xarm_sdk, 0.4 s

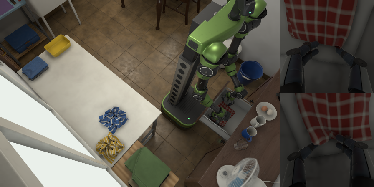R 343 -120 34, 13 6 -99, 99 2 13, 43, tips 0 -31 146, 12 30 147, -12 29 147. L 338 119 34, 13 -9 -99, -99 -2 -12, 43, tips 0 31 146, 12 -30 147, -12 -30 147. Base. Camera 238 -958 1827, -31 29 -91, 73 68 -3
right.set_servo_cartesian([343.4, -120.4, 33.8, 172.5, -3.2, 91.6])
right.set_gripper_position(293)
right.move_thumb(0.0, -31.0, 145.7)
right.move_index(11.5, 29.7, 146.8)
right.move_middle(-11.5, 29.5, 146.9)
left.set_servo_cartesian([337.8, 118.5, 33.8, -172.8, -5.1, -89.3])
left.set_gripper_position(292)
left.move_thumb(0.0, 30.7, 145.5)
left.move_index(11.5, -29.6, 146.5)
left.move_middle(-11.5, -29.9, 146.6)
base.move(0.0, 0.0, 0.0)

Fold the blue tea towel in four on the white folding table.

right.set_servo_cartesian([344.0, -126.6, 75.6, 168.5, -2.9, 91.8])
right.set_gripper_position(296)
right.move_thumb(0.0, -31.3, 145.9)
right.move_index(11.5, 30.2, 146.8)
right.move_middle(-11.5, 29.7, 146.9)
left.set_servo_cartesian([339.6, 124.4, 75.9, -168.6, -5.1, -89.7])
left.set_gripper_position(294)
left.move_thumb(0.0, 31.2, 145.5)
left.move_index(11.5, -30.3, 146.4)
left.move_middle(-11.5, -30.0, 146.5)
